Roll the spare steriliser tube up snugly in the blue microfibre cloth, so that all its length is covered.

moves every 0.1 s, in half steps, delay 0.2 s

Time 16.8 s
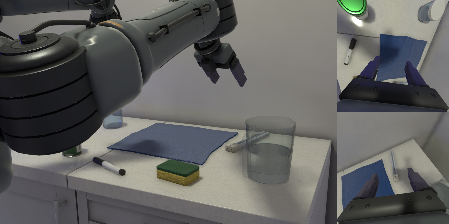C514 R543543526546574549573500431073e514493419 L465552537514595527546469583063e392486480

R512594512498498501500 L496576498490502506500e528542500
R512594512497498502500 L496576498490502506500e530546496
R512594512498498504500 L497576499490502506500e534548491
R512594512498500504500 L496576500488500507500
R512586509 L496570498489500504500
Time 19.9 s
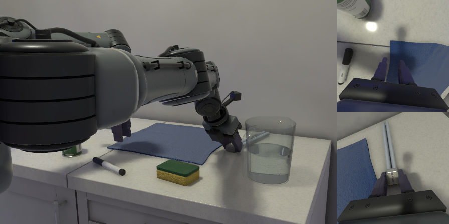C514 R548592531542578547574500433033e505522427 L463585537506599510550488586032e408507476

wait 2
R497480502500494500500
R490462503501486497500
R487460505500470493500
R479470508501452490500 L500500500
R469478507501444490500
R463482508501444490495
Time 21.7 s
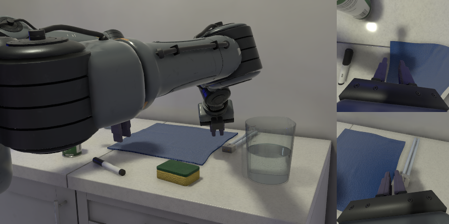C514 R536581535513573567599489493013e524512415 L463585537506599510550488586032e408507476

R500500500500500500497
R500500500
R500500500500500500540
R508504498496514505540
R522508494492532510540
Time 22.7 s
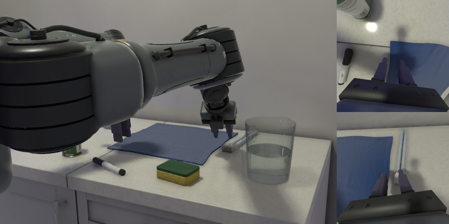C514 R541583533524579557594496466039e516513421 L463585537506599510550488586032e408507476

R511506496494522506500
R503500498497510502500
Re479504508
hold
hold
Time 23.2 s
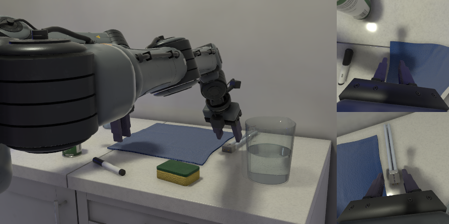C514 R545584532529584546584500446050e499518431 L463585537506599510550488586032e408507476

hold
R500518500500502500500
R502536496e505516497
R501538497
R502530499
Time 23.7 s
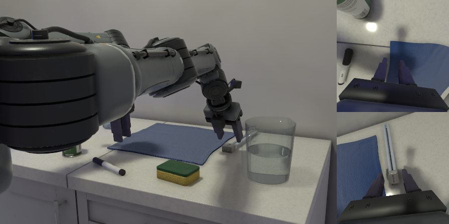C514 R545584532529584546584500446050e498519431 L463585537506599510550488586032e408507476

R498516501
R498504501
hold
R501500502500500500495
Re507494496
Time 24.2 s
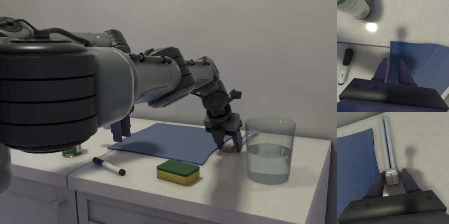C514 R545592531530584545584500445050e497522431 L463585537506599510550488586032e408507476

hold
hold
R500500500500500500495
hold
R500500500500500500495
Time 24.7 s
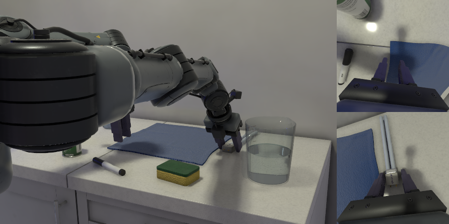C514 R546592531530584545584500445045e498522430 L463585537506599510550488586032e408507476

hold
R500500500500500500495
hold
R500500500500500500495
hold
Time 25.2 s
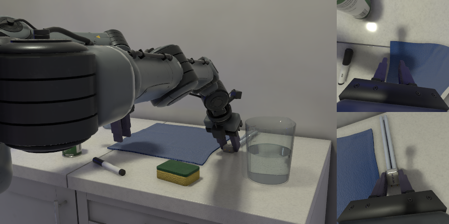C514 R546592531530584545584500445033e498522430 L463585537506599510550488586032e408507476

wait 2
R497484499502496499500e515492494
R494470501501492497500e534476487
R494462501500478496500e566466470
R487466505502460492500e579468461
R475472505503450489500
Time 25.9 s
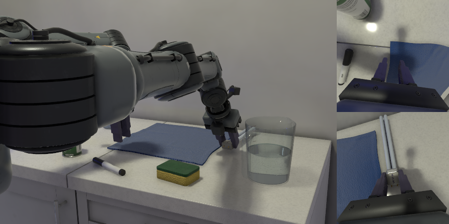C514 R545589532529584547585499447032e502519429 L463585537506599510550488586032e408507476

R467478508505448488500
R463484508505448488500
R463486508503448489500
R465490507503448489500
R466494506503448489500
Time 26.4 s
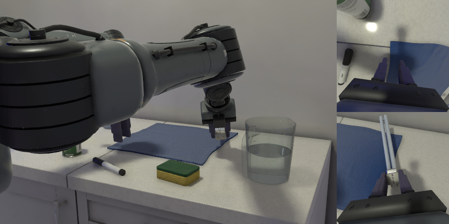C514 R538582533514580559599490489032e518512420 L463585537506599510550488586032e408507476

R465500504503448489500
R466502506503448489500
R468502505505448488500
R467504503505448488500
R469508502503450489500
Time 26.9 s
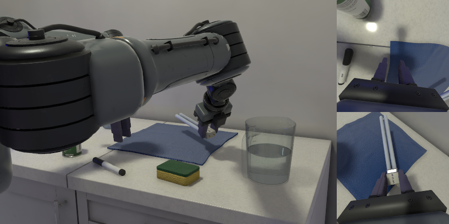C514 R528581535492578562590479538032e520511418 L463585537506599510550488586032e408507476

R467512503503450489500
R467516503503448489500
R469520502503450489500
R478514502503464494500
hold
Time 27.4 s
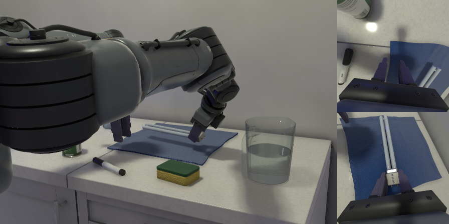C514 R519583536471578555558469575032e512514424 L463585537506599510550488586032e408507476

hold
hold
R502512499
R503524501500502500500
R501522502
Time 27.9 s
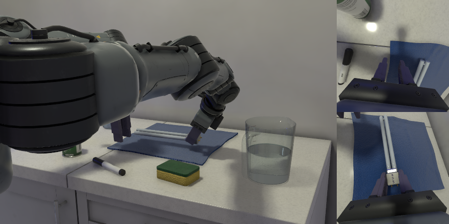C514 R516585536465579551544466583032e507518427 L463585537506599510550488586032e408507476

R501514502500500500517
hold
hold
hold
hold
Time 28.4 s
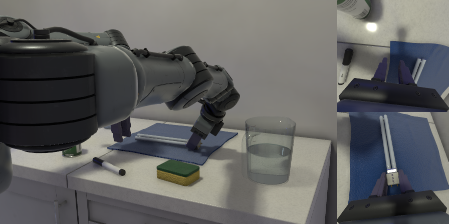C514 R517590536465579551545466583033e505522427 L463585537506599510550488586032e408507476

hold
hold
hold
R499478498
R498458497498500497495
R499466491488504484500
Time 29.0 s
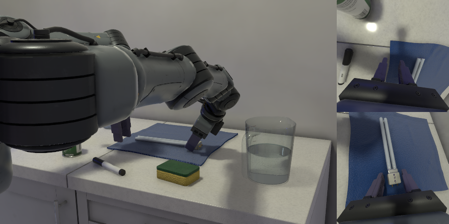C514 R517589536465579551545466583049e505522427 L463585537506599510550488586032e408507476

R496490481475510473500
R484502465468514465500
R477504446466516458500e456452516
R478502434466516458495e446466515
R474504432465514465500e447482520
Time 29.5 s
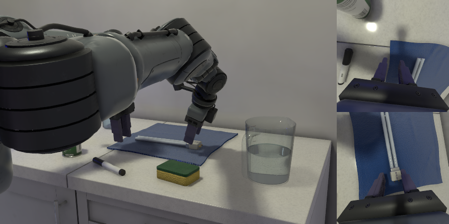C514 R516584533479588542544470585044e503508429 L463585537506599510550488586032e408507476

R473512435474508483495e482490506
R472520440483502498500
R487516461
R495504487
R497500499498500501500
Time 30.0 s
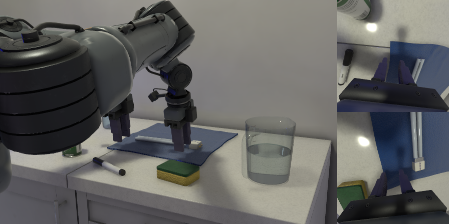C514 R508586514508598516547483587034e498502430 L463585537506599510550488586032e408507476

hold
R500502500500500500497
hold
hold
R497514499495502503500 L507520500502498499500
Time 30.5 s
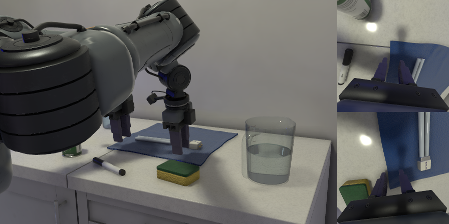C514 R507587513507599514547484587034e499502430 L463585537506599510550488586032e408507476

R495526499491502505500 L512540500503496498500
R495528499493500504500 L508540498
R497522499496500500500 L504528500
R500518500 L503520501
R500516500 L501514502
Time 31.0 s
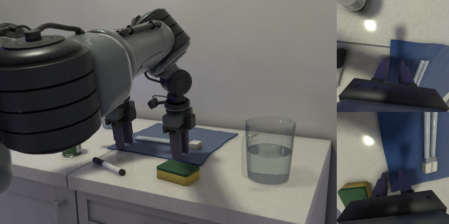C514 R507591513505599510548488587031e494507432 L465591536506599512548487587032e409511476

hold
hold
R500506500500500500494 L500508500502500499494
hold
R500506500500500500500
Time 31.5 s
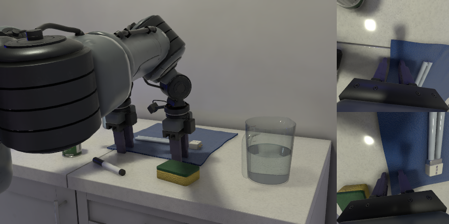C514 R507594513505599509548490587031e492509433 L465594537506599511548487587032e410513475

hold
hold
R501504502502500499494 L503506505502500499494
hold
R502504499500500500494 L502506503502500499494
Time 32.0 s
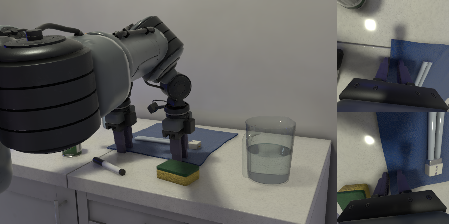C514 R507594512505600508548490587026e492509433 L465594536506599511548487587027e409512475

hold
R500504500500500500495 L499506503502500499494
hold
R498506497500500500497 L499506498500500500497
hold
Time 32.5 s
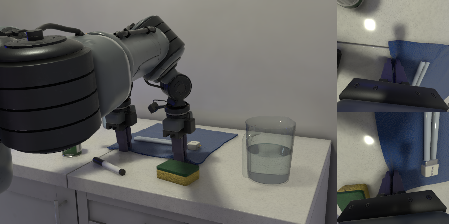C514 R507594513505599509548490587009e492509433 L465594537507599512548486587010e409513475

L498506497500500500497
hold
R498506497498500501497
hold
hold
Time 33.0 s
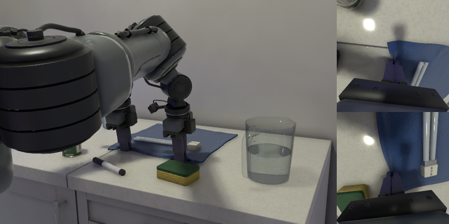C514 R507594513505599509548489587006e493509433 L465594537507599513548485587004e408512476

R500506496 L498506497498500501504
R494500485495500503500 L492500486493500504500
R483488468487500505504 L483490468486500508500
R475482454483500507500 L474482455483500510500e489468509
R471480447490500506500 L470476448486500508500
